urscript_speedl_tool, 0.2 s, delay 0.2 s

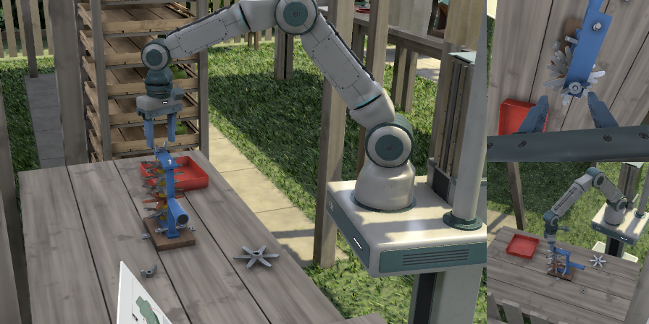R -208 547 1491, -1 100 0, -72 -1 -69, 56. Camera 791, 0 38 93, 100 -1 0

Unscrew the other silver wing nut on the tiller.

speedl(in_tool([0.073, -0.075, -0.001, -0.01, 0.02, -0.05]), a=5)
rq_move(124)
